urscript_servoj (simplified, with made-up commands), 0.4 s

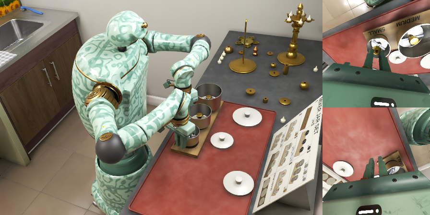R joints 127 63 -104 128 138 -109 39, 406 -263 143, -1 0 -100, -86 51 1, 13. L joints 107 -4 -81 96 126 -108 94, 392 -126 151, 4 -16 -99, 66 74 -10, 17. Torso joints 231. Base. Camera 638 -1120 1061, -25 73 -63, 96 25 -9
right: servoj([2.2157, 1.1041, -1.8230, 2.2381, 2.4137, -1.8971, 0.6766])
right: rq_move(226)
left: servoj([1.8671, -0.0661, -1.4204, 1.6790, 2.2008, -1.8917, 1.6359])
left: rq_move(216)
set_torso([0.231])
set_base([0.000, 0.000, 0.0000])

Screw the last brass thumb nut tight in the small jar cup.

right: servoj([2.0760, 1.1148, -1.6641, 2.2376, 2.4345, -1.9922, -0.1322])
left: servoj([1.7583, -0.0034, -1.3033, 1.7560, 2.0950, -1.8619, 1.4870])
left: rq_move(255)
set_base([0.000, 0.000, 0.0002])
